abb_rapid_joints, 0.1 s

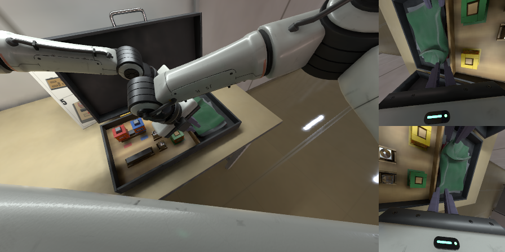R joints 105 -9 -108 95 -94 95 -117, 414 15 883, 38 -36 -85, 52 -68 52, 14. L joints 105 41 -115 107 79 -44 -68, 545 102 879, 41 -33 -85, -52 68 -52, 14. Torso joints 308. Base. Head 6 54. Camera 142 7 1266, 58 6 -81, 10 -100 0
T_ROB_R: MoveAbsJ [105.3,-9.2,-107.9,95.5,-94.4,94.9,-116.8], vmax, fine, tool0;
T_ROB_R: g_MoveTo 13.8;
T_ROB_L: MoveAbsJ [104.8,41.4,-114.9,107.3,78.8,-44.2,-68.2], vmax, fine, tool0;
T_ROB_L: g_MoveTo 13.7;
Set_torso [307.7];
Set_base [0.0,0.0,0.0];
Set_head [5.7,54.4];

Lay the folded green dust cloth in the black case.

T_ROB_R: MoveAbsJ [106.9,-10.1,-105.7,95.5,-92.4,96.7,-116.5], vmax, fine, tool0;
T_ROB_L: MoveAbsJ [106.9,43.6,-114.1,109.5,80.8,-46.1,-69.4], vmax, fine, tool0;
